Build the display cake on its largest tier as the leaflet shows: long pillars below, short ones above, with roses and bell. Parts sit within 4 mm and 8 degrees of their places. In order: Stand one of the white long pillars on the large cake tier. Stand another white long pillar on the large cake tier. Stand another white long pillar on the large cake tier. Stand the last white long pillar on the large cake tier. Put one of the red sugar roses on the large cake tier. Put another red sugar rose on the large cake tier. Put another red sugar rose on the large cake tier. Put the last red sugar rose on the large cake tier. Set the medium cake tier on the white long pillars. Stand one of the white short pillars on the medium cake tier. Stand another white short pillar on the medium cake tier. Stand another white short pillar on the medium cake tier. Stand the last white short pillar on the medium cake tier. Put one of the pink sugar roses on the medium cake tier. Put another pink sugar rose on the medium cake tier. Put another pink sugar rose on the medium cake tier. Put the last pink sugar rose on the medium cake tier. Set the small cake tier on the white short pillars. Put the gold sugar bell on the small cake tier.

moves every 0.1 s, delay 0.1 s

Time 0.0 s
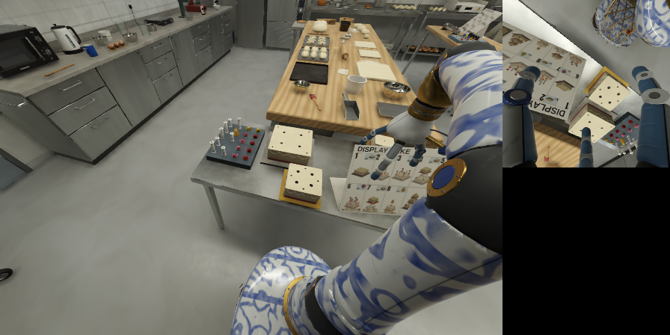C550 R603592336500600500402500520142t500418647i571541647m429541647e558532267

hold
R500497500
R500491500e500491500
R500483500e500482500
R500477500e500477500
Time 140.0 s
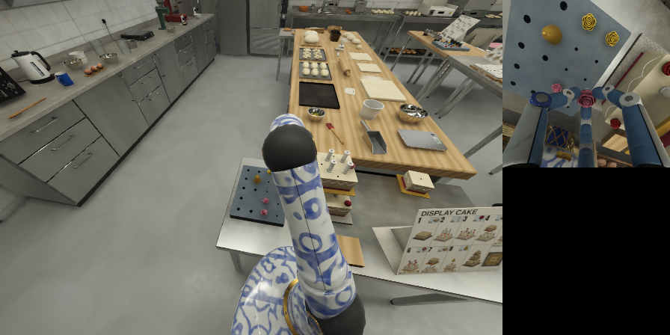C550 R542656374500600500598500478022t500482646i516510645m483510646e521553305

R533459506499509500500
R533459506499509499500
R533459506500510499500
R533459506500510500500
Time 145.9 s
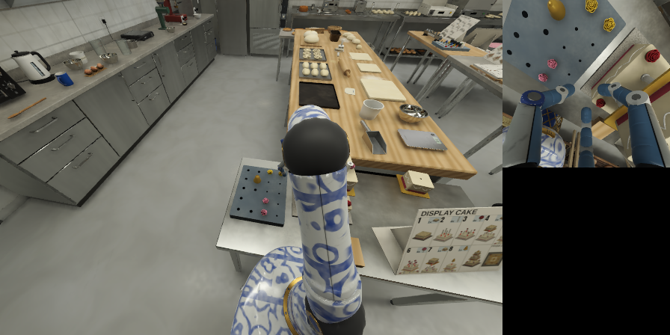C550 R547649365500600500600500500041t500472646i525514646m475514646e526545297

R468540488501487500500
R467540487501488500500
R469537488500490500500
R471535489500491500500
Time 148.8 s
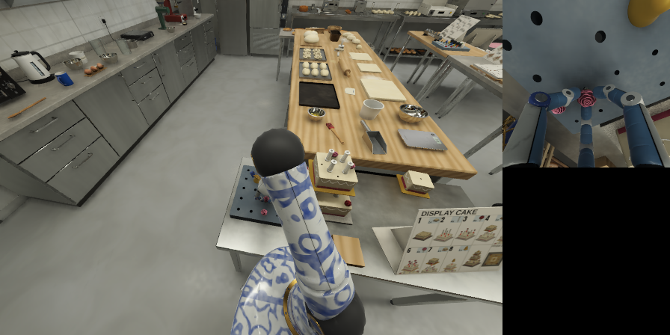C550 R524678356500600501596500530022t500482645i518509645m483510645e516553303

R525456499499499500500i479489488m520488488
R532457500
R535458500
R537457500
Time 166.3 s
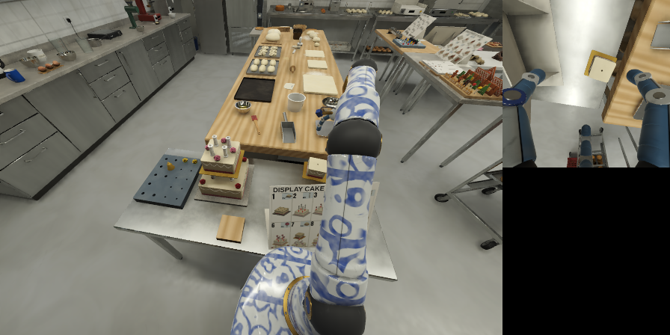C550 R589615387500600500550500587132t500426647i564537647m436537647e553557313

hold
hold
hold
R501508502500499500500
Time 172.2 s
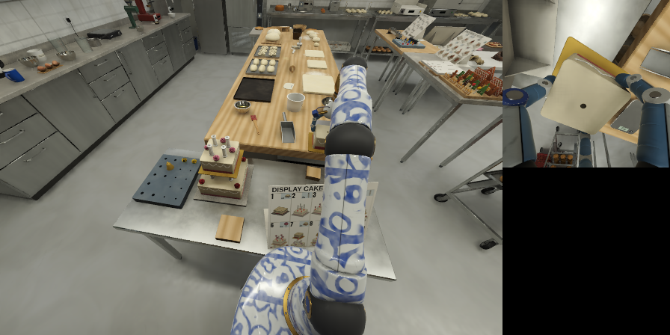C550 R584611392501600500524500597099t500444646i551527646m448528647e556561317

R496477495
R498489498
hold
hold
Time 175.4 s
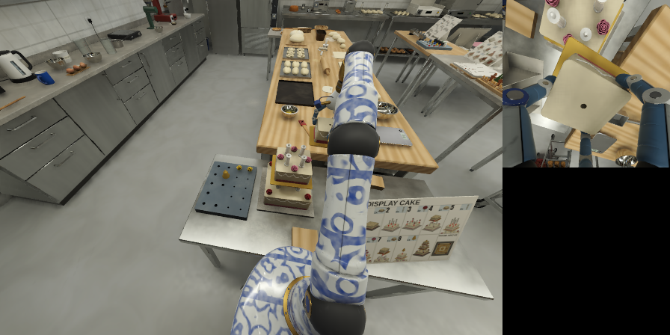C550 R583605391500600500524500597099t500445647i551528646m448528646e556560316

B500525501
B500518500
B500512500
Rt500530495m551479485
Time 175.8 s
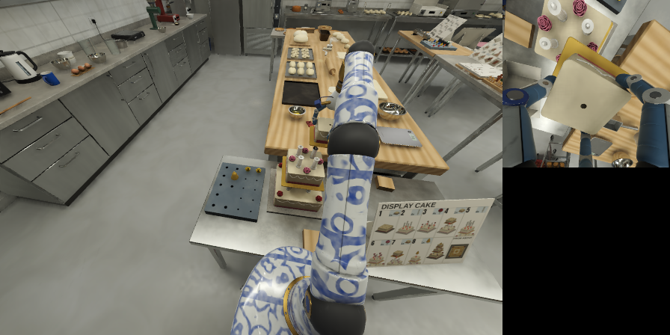C550 R583605391500600500524500597099t500445647i551528646m448528646e556560316

hold
hold
hold
hold
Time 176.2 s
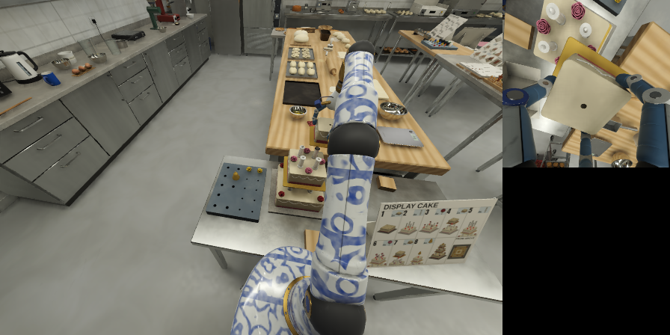C550 R583605391500600500524500597099t500445647i551528646m448529646e556560316

R497499496
R493499491500499500500
R487499484500498500500
R483499479500497500500
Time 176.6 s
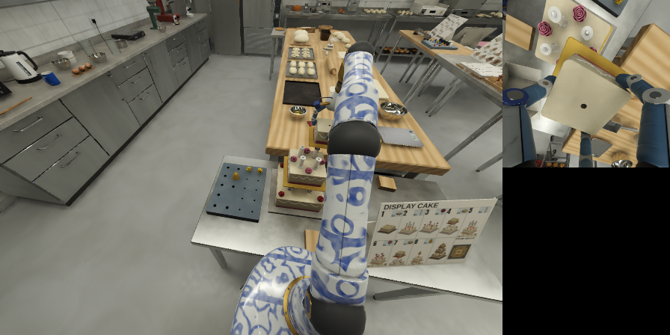C550 R580605389500600500523500597099t500445647i551528646m448529646e552554311

R481499476500496499500
R481499477499496499500
R485499482499497500500
R490500489
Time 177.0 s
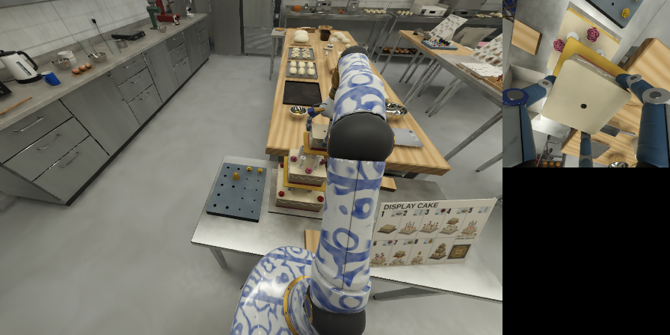C550 R574605380501600500518499598099t500445647i551528646m448529646e547547303

R496499494
hold
R500499500
Rt500529496i450480485m551480486
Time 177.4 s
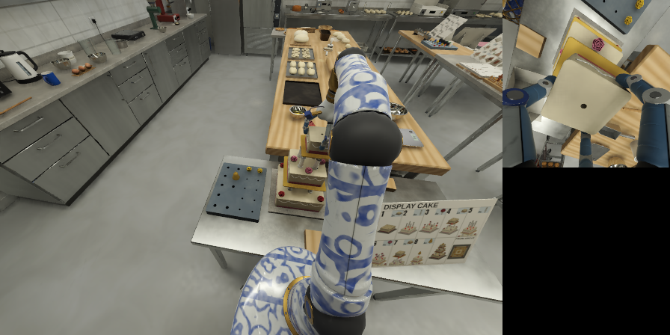C550 R571605377500600500517500599099t500445647i551528646m448529646e546544299

hold
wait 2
R500498500
hold
hold
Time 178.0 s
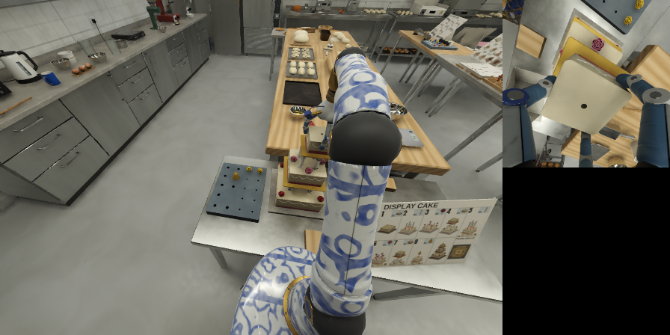C550 R571605377500600500517500599099t500445647i551528646m448529647e546544299

hold
R496500499
R492502498
R488505496501500499500
R487507496
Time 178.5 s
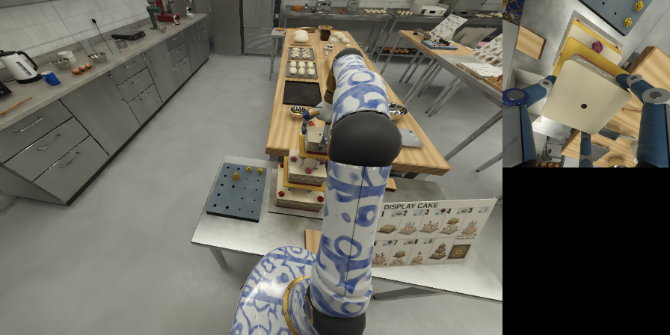C550 R568606377501600500517499599099t500445647i551528646m448529647e545543298

R490508497
R496508499
R500507500
R500506499
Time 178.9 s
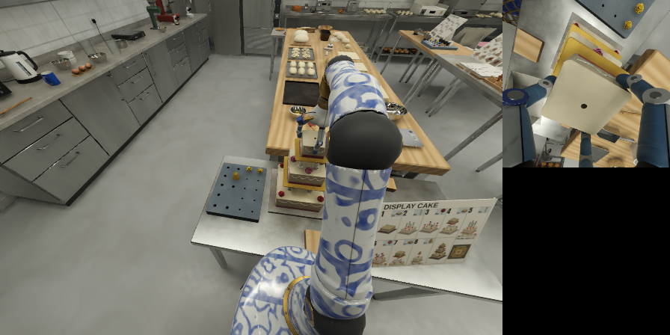C550 R565609376501600501517499599099t500445647i551528646m448529647e543542297

R500505500
R500505500
Rt500527496i450481485m551480486
hold
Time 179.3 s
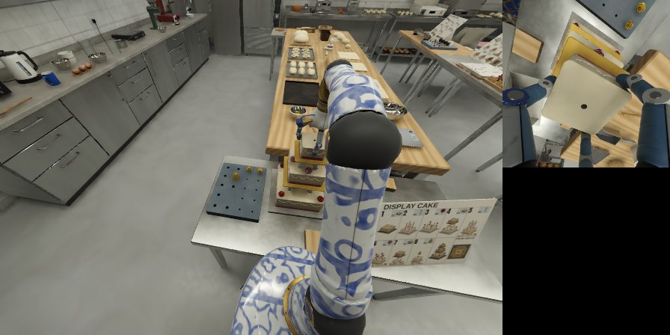C550 R565612376501600501517499599099t500445647i551528646m448529647e544543297

hold
Rt500514499i473488497m527488497
Rt500500501i500500501m500500501
R500501500t500499500i501500500m499500500
R500500500t500498500i501501500m499501500
Rt500498500i501501500m499501500
R500497500t500498500i501501500m499501500
R500489500t500490500i506505500m494505500
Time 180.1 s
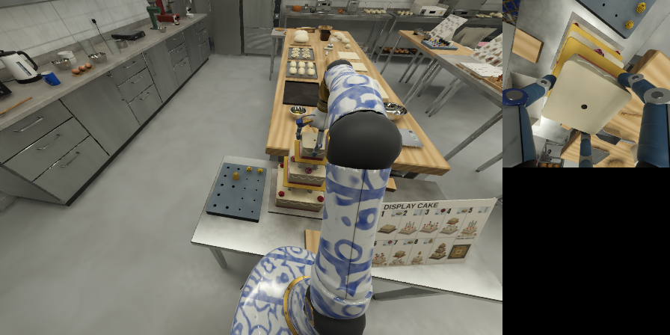C550 R565612376501600501517499599105t500442647i553529646m445530647e544543297

R500480500t500487500i509507500m490507500
R500475500i507505500m492505500
R500475500m498502500
R500484500m502499500
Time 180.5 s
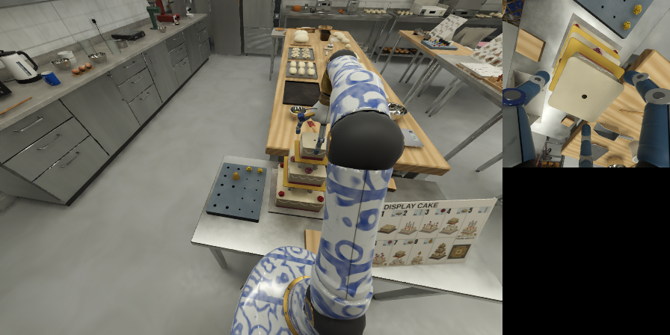C550 R565604376501600501517499599126t500430647i561535647m436536647e544542296

hold
hold
hold
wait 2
R496494501t500506500i495497500m504498500
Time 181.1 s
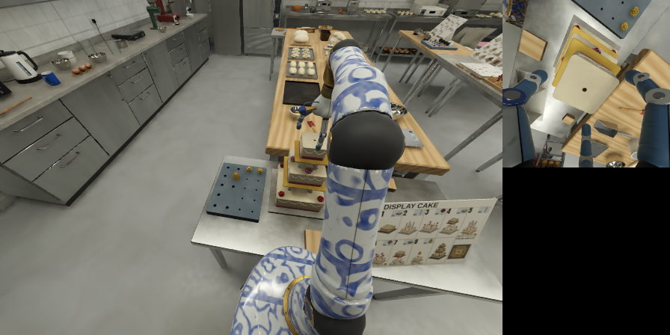C550 R565600376501600501517499599126t500429647i562535647m438536647e544542297

R489489502t500511500i490495500m509495500
R475491505500499500500t500511500i490494500m510494500
R461497508t500508500i490494500m510494500
R454504510t500505500i490494500m510494500
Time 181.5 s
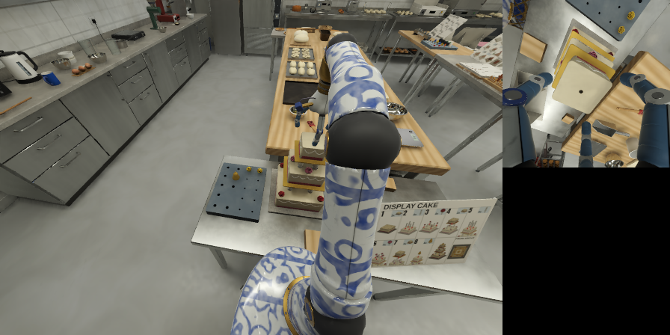C550 R560597378501600501516499599108t500438647i554531647m446531647e542543297

R452511511500499500500t500504500i490494500m510494500
R454520510t500505500i490494500m510494500
R457527509t500507500i490494500m510494500
R461534508500499501500t500508500i490494500m510494500
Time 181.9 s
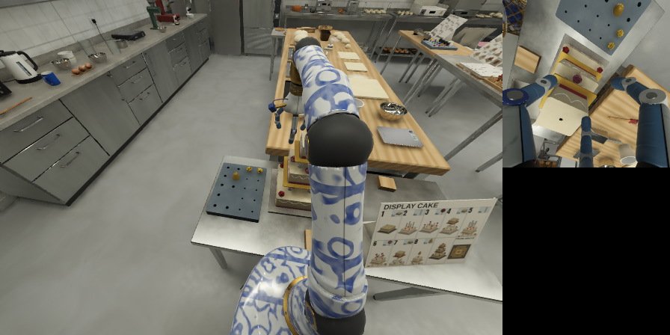C550 R540602382501600501515499599087t500444647i542524647m457525647e536545300

R465539508t500508500i490494500m510494500e482510508
R467542507t500510500i495497500m509495500
R469541507t500512500i495498500m505497500
R469540507t500512500i496498500m504498500
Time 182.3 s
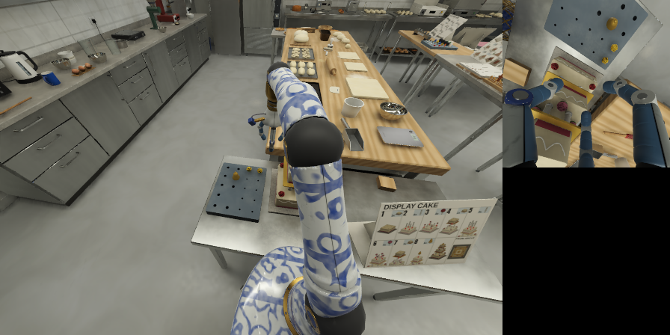C550 R524618386501600500514500599063t500454647i531518647m469518647e528550304

R469541507500499500500t500503499i495497499m505497499
R468541506t500513496i481489493m519489493
R469541507t500502500i499499500m502499500
R469540507t500512497i489494496m511494496
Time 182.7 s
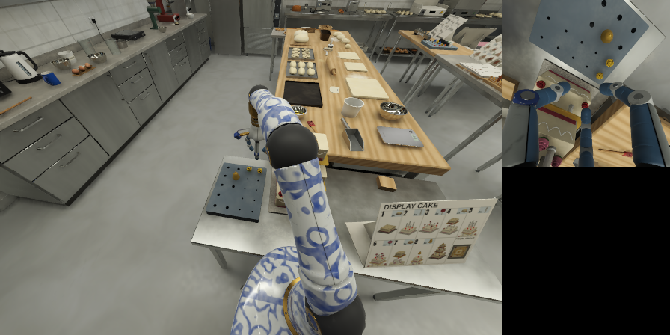C550 R509638389501600499514500599035t500469645i520512644m481511644e520560311

R469541507501499501500t500498502i509505503m490506503
R469541507
R469541507
R470540507
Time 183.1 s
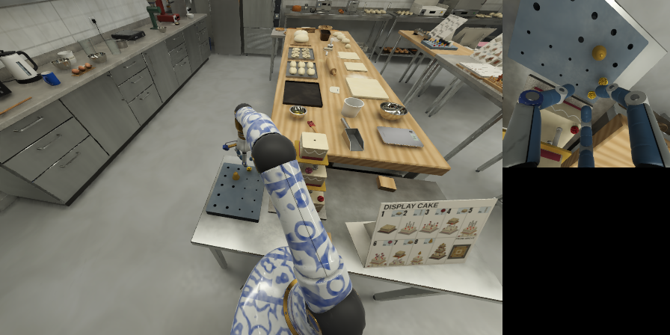C550 R497654392501600500513500599040t500470646i524514646m476514646e515568316

R472537506
R479527505
R487517503
R494508501
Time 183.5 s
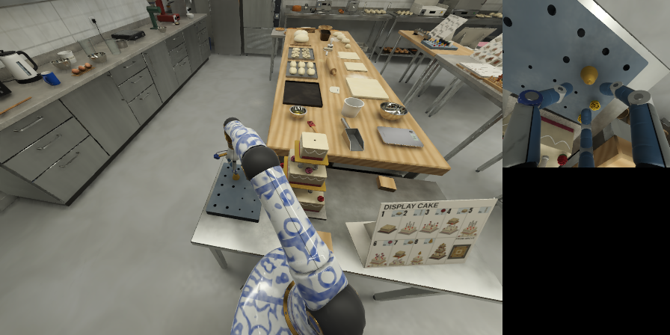C550 R485670395501600500513500599048t500468647i527516646m472516647e509583321

hold
hold
hold
R500506501
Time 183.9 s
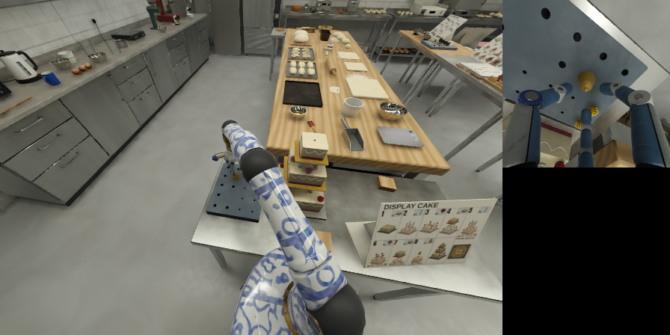C550 R484671395500600500513500599048t500468647i527516646m472516647e508583321

R499514501
R499521500
R500524500
R500519500
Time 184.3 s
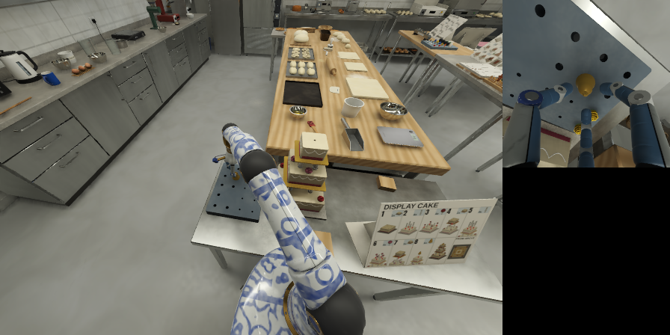C550 R484678395500600500513500599048t500468647i527516646m472516647e508587323

R500512500
hold
hold
hold
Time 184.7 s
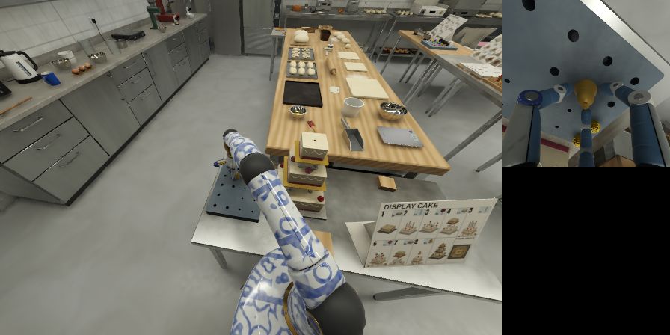C550 R484683395500600500513500599048t500468647i527516646m472516647e507589323

R500500500t500506500i496497500m505497500
R500501500t500512500i491495500m510494500
Rt500513500i490494500m510494500
R500501500t500506500i491495500m506496500
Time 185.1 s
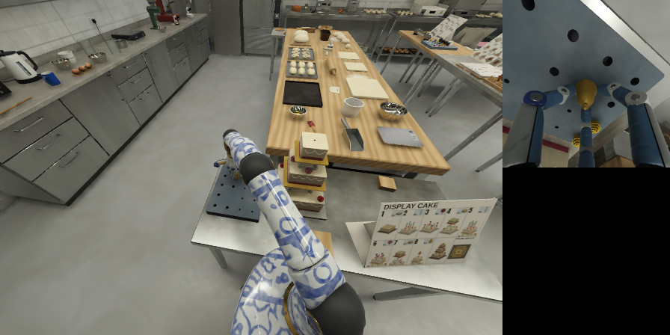C550 R484683395500600500513500599034t500476647i523513647m478513647e507589323

R500500500t500504500i496498500m505497500
R500498500t500504498i497499498m504498498
R500491500t500511495i490494494m512494494
R502482500t500516492i482490490m519489489
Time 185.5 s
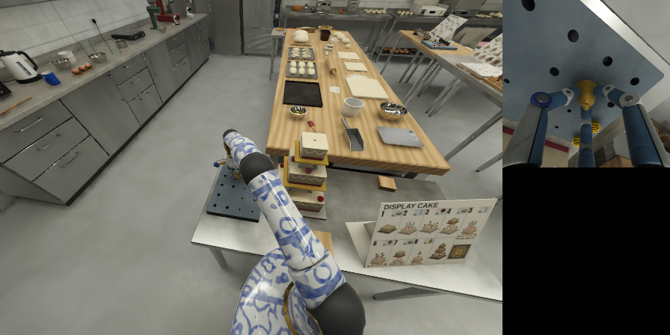C550 R484683395500600500513500599024t500481647i518510646m482511647e507589323

R508470498t500518491i480488488m521487487
R515460496i480488488
R523455495t500518491i479487487m521486486
R529456494499500500500i478487487m522486486e513467488
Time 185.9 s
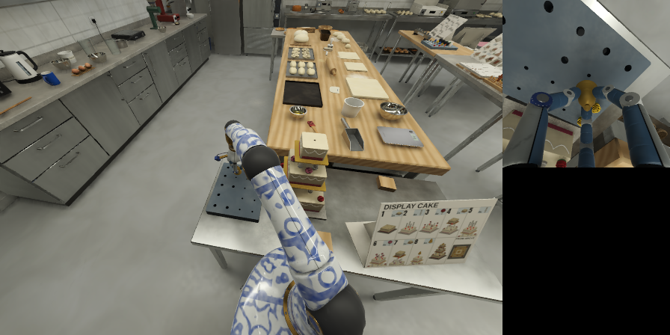C550 R490666394500600501513499599021t500482646i517510646m484510646e511576319

R533456493
R533456492
R533457492
R534457493499501499500
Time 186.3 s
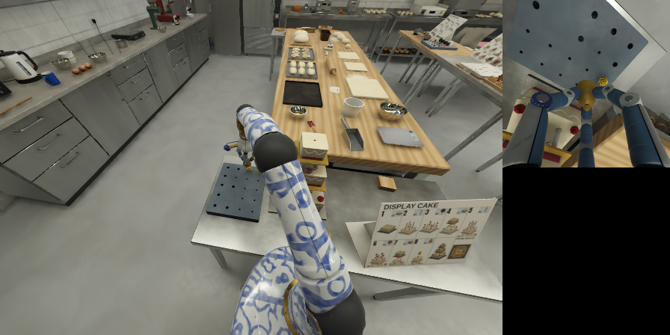C550 R503647391500600501513499599021t500482646i516510646m484510646e518562313

R534457493
R534456493
R533456492
R533457493499501500500
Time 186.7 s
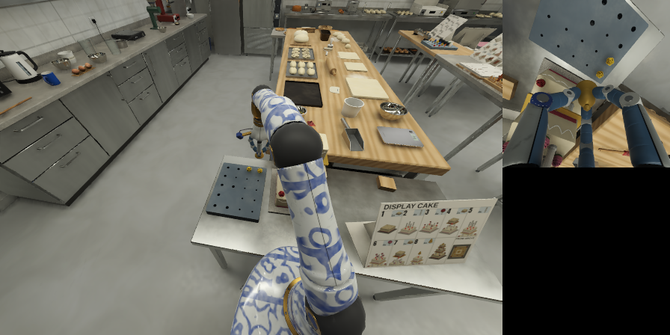C550 R518629387500600500513500599021t500482646i516510646m484510646e526553307

R533457494
R534457493
R534457493
R533457493500501500500
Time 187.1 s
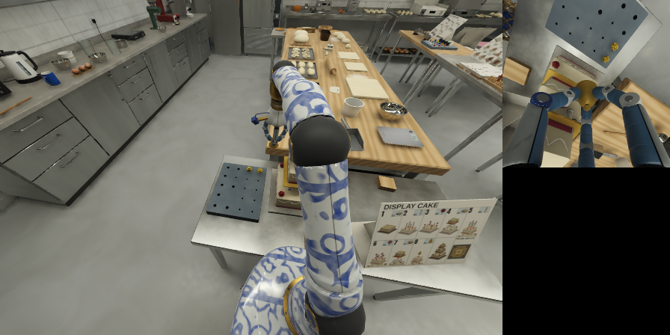C550 R532610384500600500514500599021t500482646i516510646m484510646e533547302

R533458493
R535460492
R540463492
R544469491
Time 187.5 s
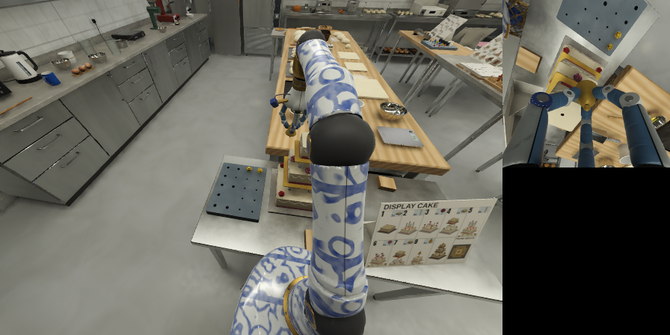C550 R547593381499600501515499599021t500482646i516510646m484510646e540545300

R546479490499501499500
R544489491
R533499493
R519507496
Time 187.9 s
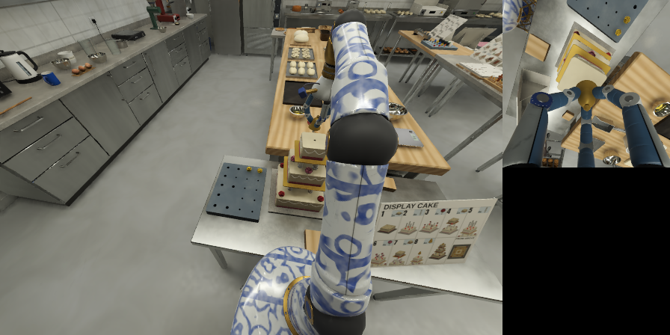C550 R565587377500600500516500599021t500482646i516510646m484510646e546544300

R507506498
hold
hold
R498505498
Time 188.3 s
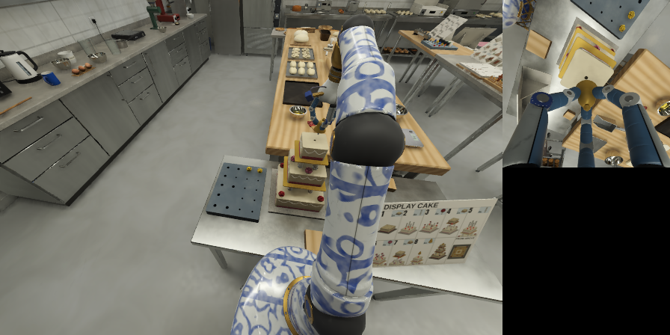C550 R567589376500600500516500599021t500482646i516510646m484510646e547544299

R497511497501500500500
R497513498
R498512499501500499500
R499512500
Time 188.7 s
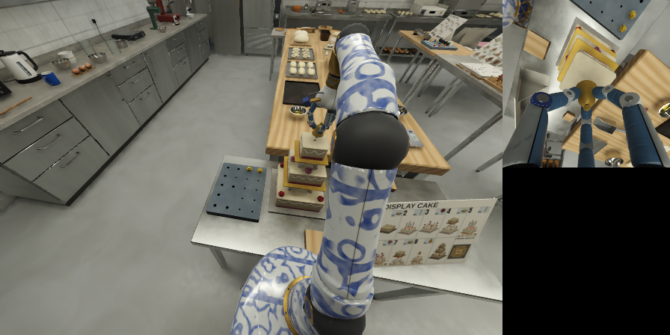C550 R566593375500600501516499599021t500482646i516510646m484510646e546542297

R499510499
R500509500e496499499
R500510500e496500499
R500510500e498500499
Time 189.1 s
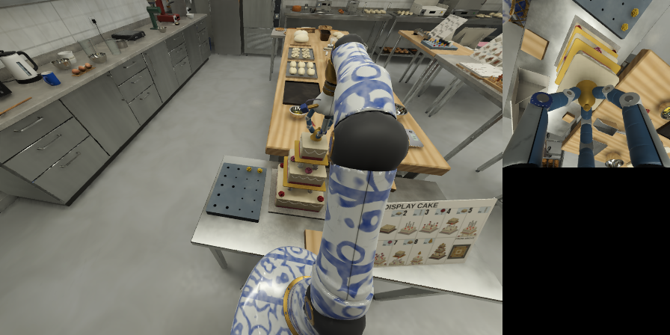C550 R565599375501600501516499599021t500482646i516510646m484510646e544542296

R501507500e499500499
R500504500
hold
hold
R500501500t500514494i484490491m517489491
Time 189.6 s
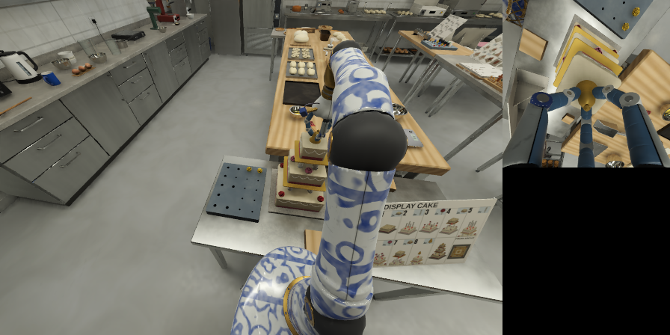C550 R566600375501600501516499599023t500481646i517510646m483510646e544542296

R500500500t500505498i494496497m506496497
Rt500499500i501500500m499500500
R500500500t500499500i501501500m499501500
R500499500t500498500i501501500m499501500
R500498500t500498500i502501500m499501500
R500492500t500494500i505503500m495503500
R500484499t500488500i510506500m490505500
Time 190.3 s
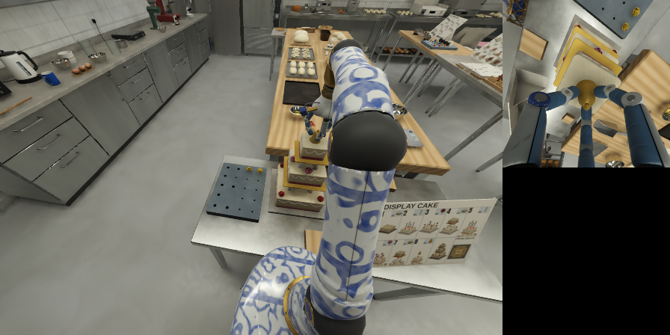C550 R565600375501600501516499599028t500479647i519511646m481511646e544542296

R500474495t500484500i514508500m486508500
R499467490t500482500i516509501m484509500
R497468477t500482500i517510500m483510500
R495475464t500482500i517510500m483510500
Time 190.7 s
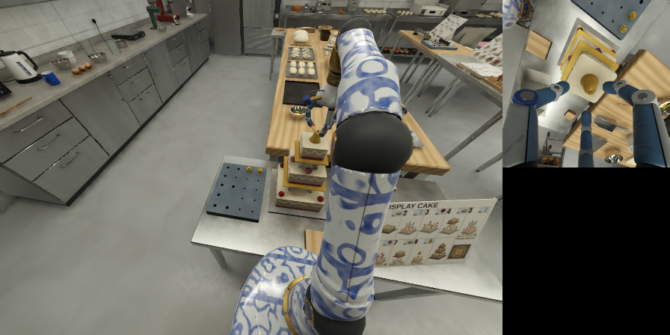C550 R565587370501600501516499599069t500457647i537521647m463521647e544539291

R493484455t500482500i517510500m483509500
R493491452t500486500i513507500m487507500
R493495453t500491500
R494496456
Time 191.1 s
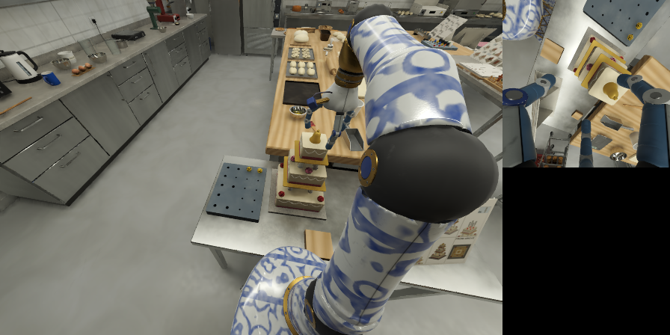C550 R562582353501600502516498599105t500439647i553530647m448530647e545533276

R495498467
R496499479
R498499490
hold
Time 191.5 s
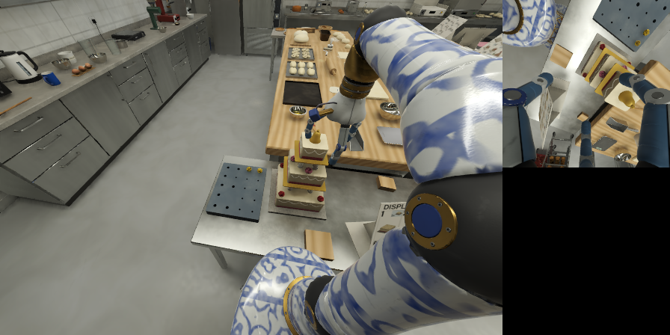C550 R560581341501600502516498599110t500437647i554531647m446531647e547530260

hold
hold
hold
hold
